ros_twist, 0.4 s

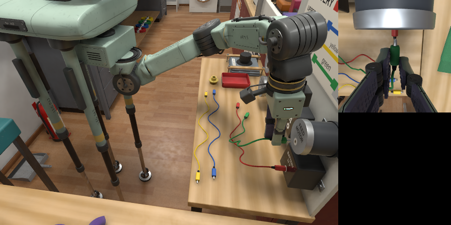R 762 -227 208, 14 3 -99, 19 -98 -1, 12. Base. Camera 658 -647 598, -29 70 -65, 94 35 -4

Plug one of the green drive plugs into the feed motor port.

twist: {linear: {x: 0.025, y: 0.006, z: 0.000}, angular: {x: -0.05, y: 0.13, z: 0.02}}
gripper: {position: 0.000}
cmd_vel: {linear: {x: 0.000, y: 0.000}, angular: {z: 0.000}}
